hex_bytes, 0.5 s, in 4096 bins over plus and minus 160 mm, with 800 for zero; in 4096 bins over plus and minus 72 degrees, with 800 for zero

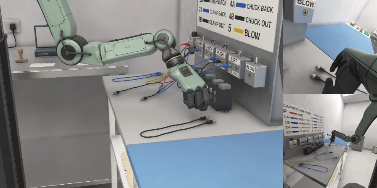R 189 429 1113, 16 98 8, 44 0 -90, 10, tips 22 36 129, 23 77 130, 8 52 89, -13 48 80. Base. Camera 477, 0 32 95, 100 1 0

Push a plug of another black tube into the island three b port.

8F77E896A80882F800F3A80883A7E880B7C27EB80080B7F48008007ED800800800
